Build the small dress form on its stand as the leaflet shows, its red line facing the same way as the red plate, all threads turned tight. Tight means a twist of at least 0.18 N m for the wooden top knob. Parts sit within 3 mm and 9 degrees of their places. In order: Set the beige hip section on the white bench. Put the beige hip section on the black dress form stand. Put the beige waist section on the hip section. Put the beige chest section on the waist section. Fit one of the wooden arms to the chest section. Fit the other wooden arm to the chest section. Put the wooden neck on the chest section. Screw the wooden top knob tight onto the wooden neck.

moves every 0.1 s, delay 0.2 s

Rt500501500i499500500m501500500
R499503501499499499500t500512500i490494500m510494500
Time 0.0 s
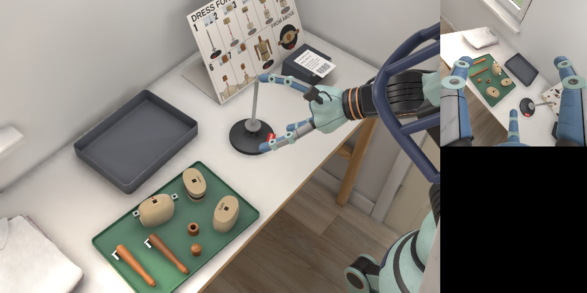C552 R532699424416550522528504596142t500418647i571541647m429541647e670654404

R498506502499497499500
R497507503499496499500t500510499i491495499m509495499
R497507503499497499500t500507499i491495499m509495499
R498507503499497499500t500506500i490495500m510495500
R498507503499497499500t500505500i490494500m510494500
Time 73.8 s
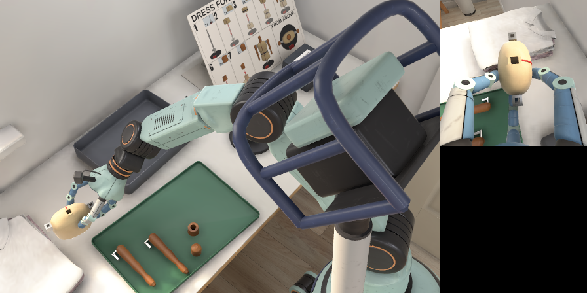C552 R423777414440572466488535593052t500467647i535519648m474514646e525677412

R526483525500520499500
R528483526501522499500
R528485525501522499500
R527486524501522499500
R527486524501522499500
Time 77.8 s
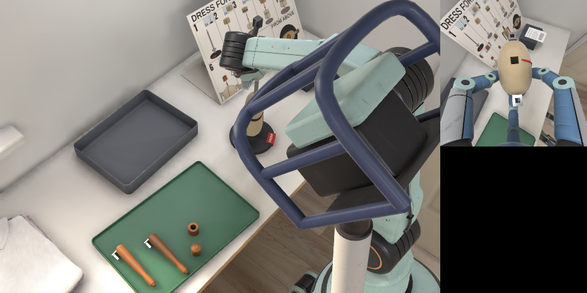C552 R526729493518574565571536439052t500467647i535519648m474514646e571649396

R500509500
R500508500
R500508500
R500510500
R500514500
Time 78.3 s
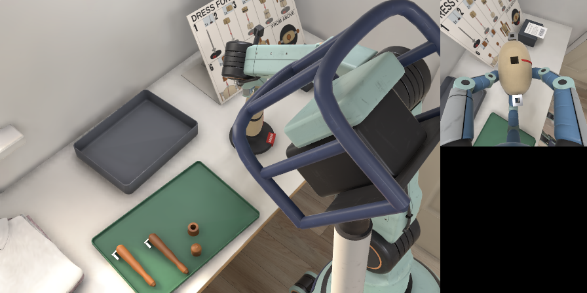C552 R527735492518574565571536439052t500467647i535519648m474514646e570650397

R500519500
R500523501t500498499m497503501
R500527500t500497500m495504502
R500528500t500497500m495506502
R499528500t500501499i494493498m497503501
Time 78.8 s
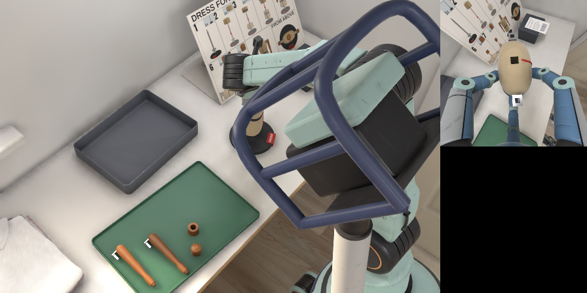C552 R527745492518574564570536439054t500465647i534518648m473515646e566651401

R499523501t500505499i495495499m501499500
R499517501t500509499m503497499
R499512501
R499509501t500503500
R500505500t500503500i494494499
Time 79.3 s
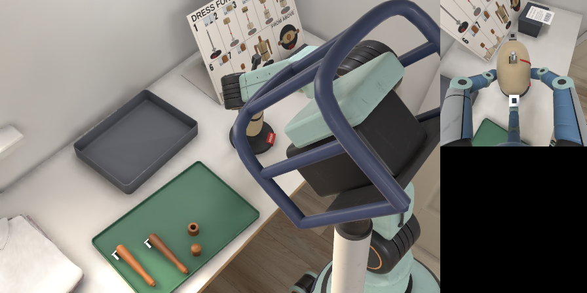C552 R527757492519574564570536439055t500465647i534518648m471517647e561654406

Rt500504499
Rt500505498i495495499
Rt500507497i495496499
Rt500492499i508504500m495502500
Rt500488501i509505501
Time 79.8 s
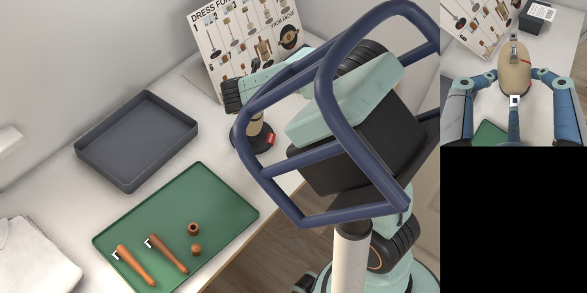C552 R527759492519574564570536439054t500465647i533519648m472517647e560654407

Rt500484502i510505501
Rt500487500i507504499
Rt500495499i502501498
Rt500501499i499500499
Ri498500499
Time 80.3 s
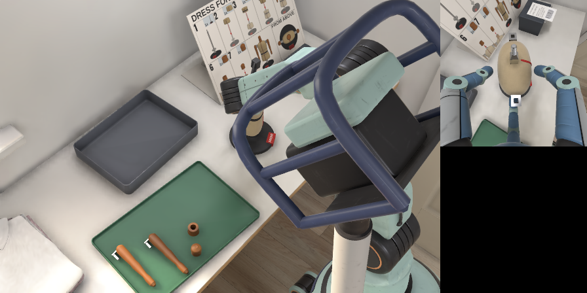C552 R526759492518574564570536439077t500448647i544524647m467519647e560654407

Rt500502500
hold
Rt500501500
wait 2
R498494495
R497486489
R496479485
R496474482
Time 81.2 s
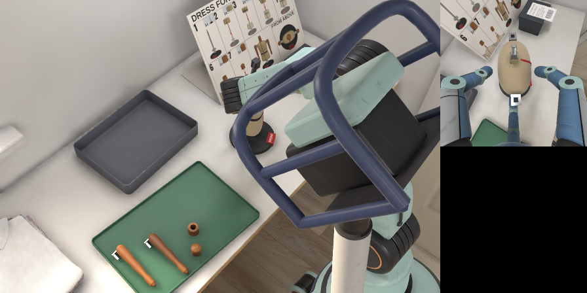C552 R526756490518574565571536439074t500451647i542524647m467519647e562653404

R496471482
R496471485
R497475489
R498482493
R498489496
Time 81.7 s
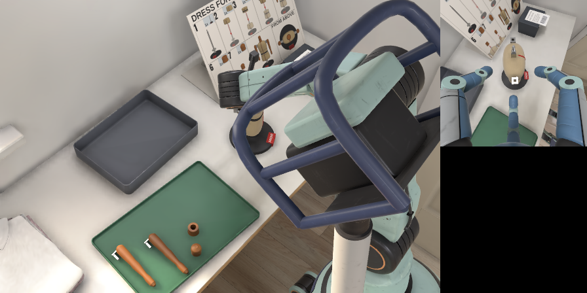C552 R524741481518574565571536439074t500451647i542524647m467519647e570649396

hold
hold
hold
hold
R495508493499496502500t500512500i490494500m511494500
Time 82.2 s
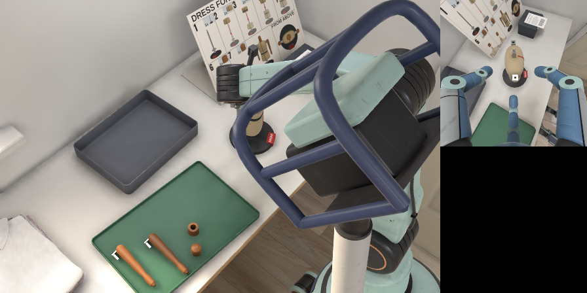C552 R523738480518574564571536439074t500451647i542524647m467519647e572649395

R489518486497492504500
R485527478495489506500t500512500i490494500m510495500
R482533472493486508500t500512500i489494500
R481536468492484509500t500512500i489494500
R481537466492484509500t500502499i498499499m502498499
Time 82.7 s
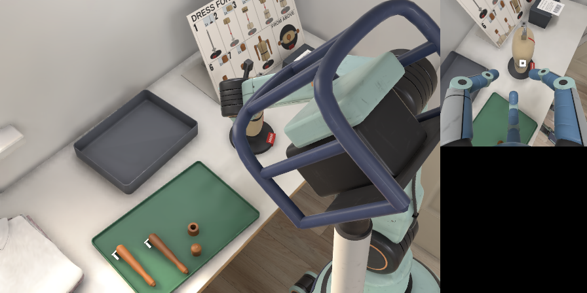C552 R515752469498580560578539450044t500469647i528517647m478513647e573649394

R482537466492484509500t500508497i490494496m511494495
R482537466491484508500t500504500i496497500m500500499
R481537465489484508500t500509498i489493497m509495496
R481534467488484508500t500516493i480488489m518489489
R483528471488486506500t500498501i501501501m497502502
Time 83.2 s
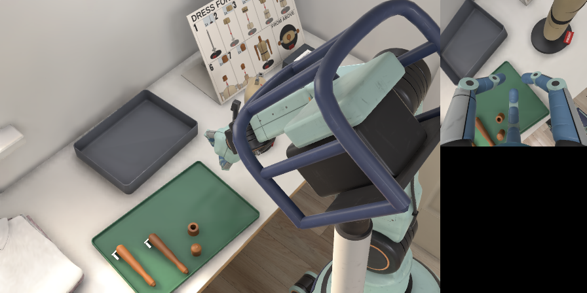C552 R503772450470586541583545468022t500479645i517510644m486508644e569650396

R484523475488488504500t500494503m489506505
R483518480489489504500
R485512484490491503500
R488508487491493501500i502501501
R489507488492494500500
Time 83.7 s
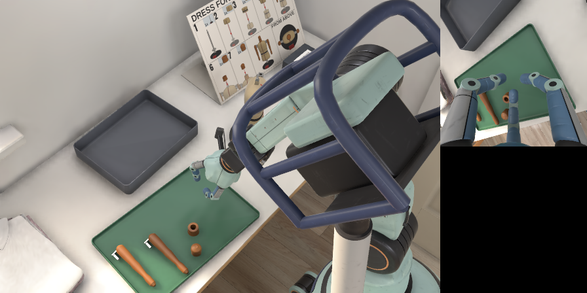C552 R495782438458589519586545476030t500477646i520512646m480511646e561653402

R487508487491493499500
R481507483488491498500
R477507478485488497500
R477506478485487495500
R478503480486487492500
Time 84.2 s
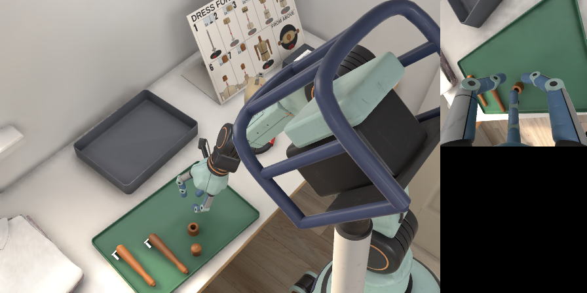C552 R484786427461592490591537483032t500476646i521512647m479512646e553657407

R480501482488487490500
R482501483489487488500
R483501484491488487500
R484501485493488486500
R485502486495488485500
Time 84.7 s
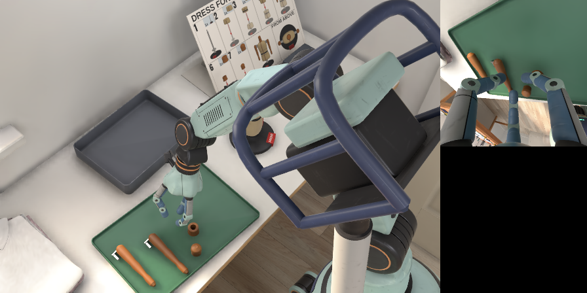C552 R476787418485593466599516498032t500476646i521512647m479512646e539667412

R486503487497488485500
R486506488498488485500
R486509487499487484500
R488511488501489485500
R491512489501491488500
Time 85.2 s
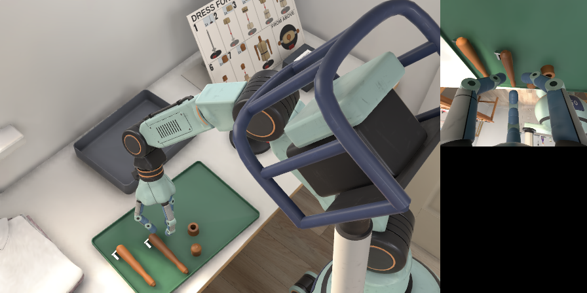C552 R469789411521590461597487522032t500476646i521512647m479512646e521682412

R495508493500494493500
hold
hold
R500500500500500500500
hold
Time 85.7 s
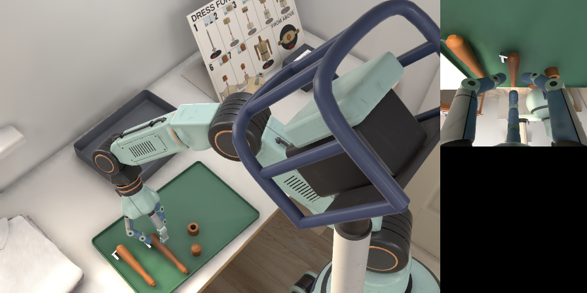C552 R467792408535587464592475531032t500476646i521512647m479512646e514690410

hold
hold
R506502494
R511505488
R516508484
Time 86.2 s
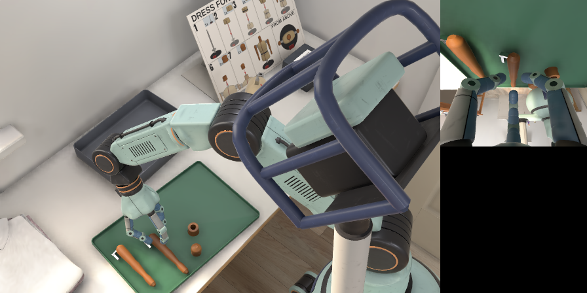C552 R468793407535587464592475531032t500476646i521512647m479512646e514690409

R517509483
R514509487
R508508492
R504508496
R502508499
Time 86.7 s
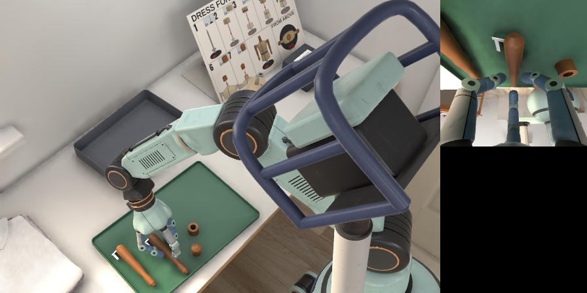C552 R475797399535587465592475531032t500476646i521512647m479512646e516686407

R501508499
R500508499
R500505500
Rt500499501
Rt500498501i501500500
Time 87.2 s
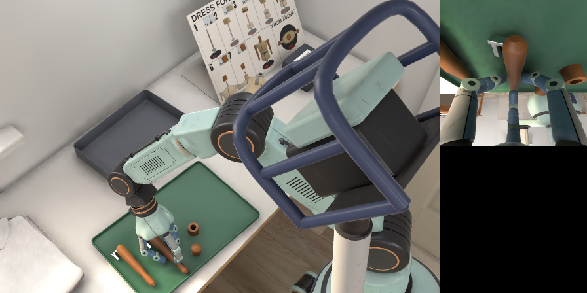C552 R475801399535587464592475531031t500477646i520512646m479512646e515687407

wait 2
R501500500t500497501
R501499500i502500500
R500499500t500497501i501500500
Rt500498501
Ri499500500
Rt500499501
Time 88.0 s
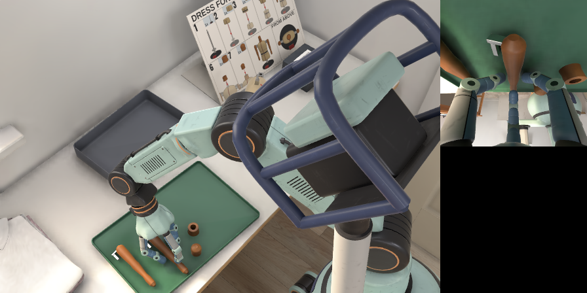C552 R475800399535587465592475531033t500475647i521512646m479512646e515687407

R500500500t500501500i496498501m504498501
Rt500506500
Ri496498501m504498500
Rt500506499i495497499m504498499
Rt500502499i495497499
Ri495497499
Ri495496499
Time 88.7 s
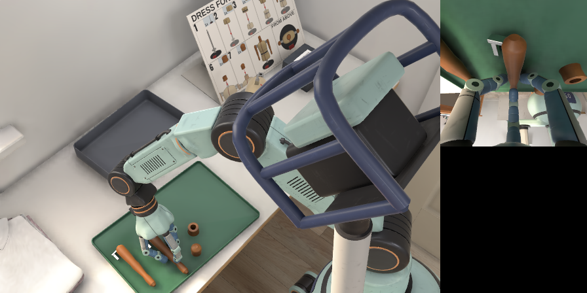C552 R475800399535587465592475531022t500481647i516510647m484509647e515687407

Ri495495498
Rt500503499i494494497
hold
Rt500505499i495494497
hold
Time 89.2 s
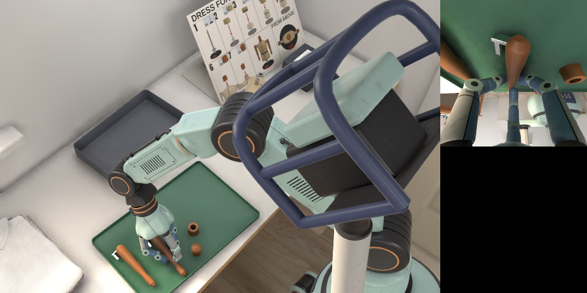C552 R475800399535587465592475531020t500479647i513508647m485509647e515687407

hold
R500494500
R500487500
R500479500
R500474500
R500476500
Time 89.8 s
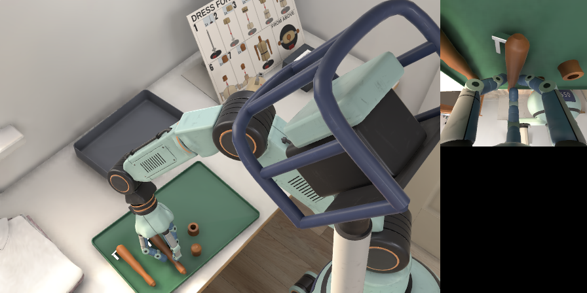C552 R475796399535587465592475530019t500480647i513508647m485509647e517684406

R500481500
R500489500
hold
hold
hold
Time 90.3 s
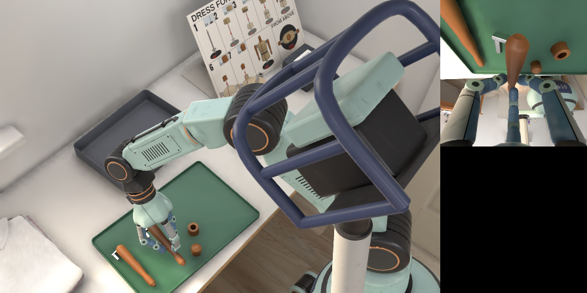C552 R476787399535587465592475531019t500480647i513508647m485509647e520680405

hold
R502499504495493501500
R505498509490486502500
R507497513486482503500
R508497514483480504500
R509496515482479505500
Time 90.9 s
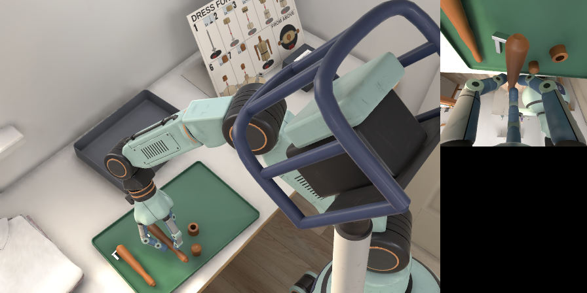C552 R477786401539584461587481545019t500480647i513508647m485509647e519682408

R509496515482478506500
R509496516481478507500
R510496516481479507500
R511496516482480507500
R511496517482479508500
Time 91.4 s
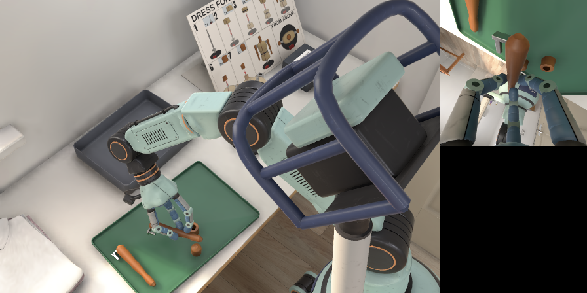C552 R482783409547573451561512578019t500480647i513508647m485509647e518687415

R511496517483479508500
R512496517483478508500
R513496517483478508500
R515496519483478507500
R515496520483477506500
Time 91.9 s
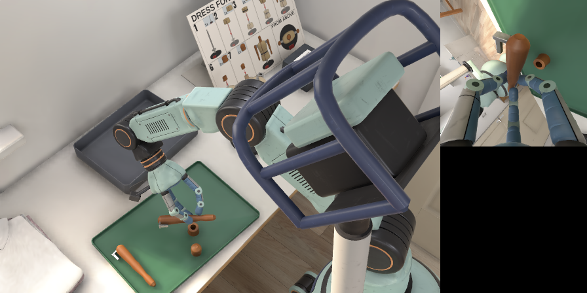C552 R490780420558564449518551584019t500480647i513508647m485509647e518691420

R516495520483476506500
R516494521483476505500
R517493522483477504500
R517492522482477504500
R517491522481477504500
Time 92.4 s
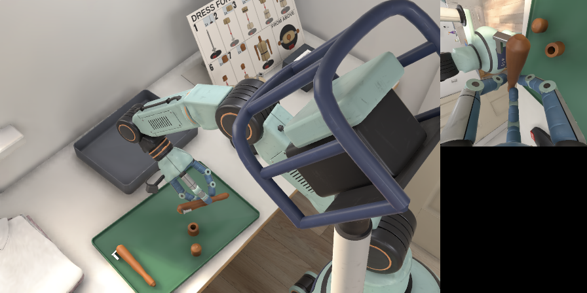C552 R498777430570557457481573565019t500480647i513508647m485509647e518694423

R515490522481478504500
R514490522481478504500
R513490521481479504500
R513490521480479504500
R512491520480479504500
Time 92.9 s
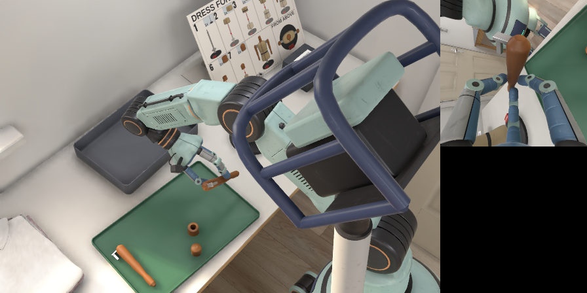C552 R508771444581550471453587516019t500480647i513508647m485509647e519693425

R511490520480480504500
R510490520480480504500
R509490520480479504500
R508491520480479503500
R508490520480479502500
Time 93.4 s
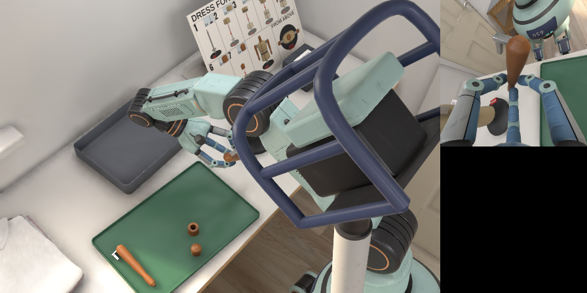C552 R514767455586549483448580469019t500480647i513508647m485509647e522690426

R508490520480479502500
R507490519480479501500
R506490520480478500500
R505490520481479500500
R504491517484482499500
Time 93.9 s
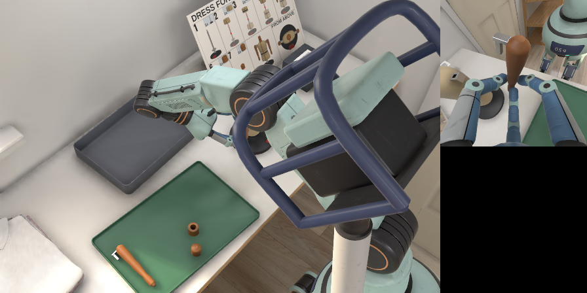C552 R519761467587549500470554421019t500480647i513508647m485509647e526686425

R502492512488485499500
R501496507493491499500
hold
R500500500500499500500
hold
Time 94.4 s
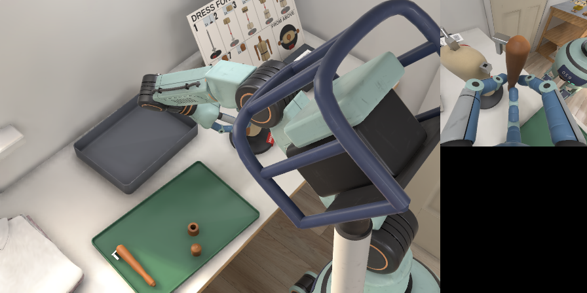C552 R520758473587549509489537408019t500480647i513508647m485509647e527683425

hold
hold
R501504506499501501500
R502509511498501502500
R503514513497501503500
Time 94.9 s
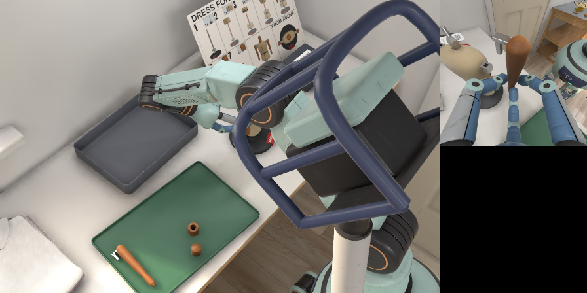C552 R521758474586550509489536407019t500480647i513508647m485509647e527684425

R503515513497501503500
R502514511499501502500
R502514507
R501508503
R500503501
